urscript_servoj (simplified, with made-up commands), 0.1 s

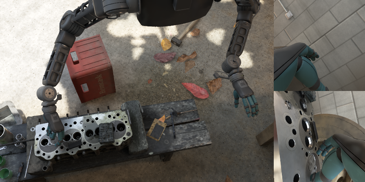R joints -34 35 32 90 91 -30 -103, 374 -638 178, 44 -46 -77, 81 57 12, 57, tips 15 11 125, 24 81 126, 7 85 124, -10 40 66. L joints -28 37 -19 125 -62 -38 87, 449 251 279, 70 5 -71, -71 -5 -70, 96, tips 15 12 123, 21 -106 124, 4 -106 125, -13 -107 122. Torso joints 116. Base. Camera 838 -327 1432, -45 9 -89, 20 98 0
right: servoj([-0.5985, 0.6144, 0.5511, 1.5653, 1.5930, -0.5158, -1.7980])
right: rq_move(105)
right: set_thumb([0.015, 0.011, 0.125])
right: set_index([0.024, 0.081, 0.126])
right: set_middle([0.007, 0.085, 0.124])
right: set_ring([-0.010, 0.040, 0.066])
left: servoj([-0.4831, 0.6375, -0.3238, 2.1821, -1.0850, -0.6577, 1.5253])
left: rq_move(0)
left: set_thumb([0.015, 0.012, 0.123])
left: set_index([0.021, -0.106, 0.124])
left: set_middle([0.004, -0.106, 0.125])
left: set_ring([-0.013, -0.107, 0.122])
set_torso([0.116])
set_base([0.000, 0.000, 0.0000])

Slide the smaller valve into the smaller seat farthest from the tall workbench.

right: rq_move(108)
right: set_index([0.024, 0.081, 0.125])
right: set_middle([0.007, 0.082, 0.125])
right: set_ring([-0.010, 0.040, 0.065])
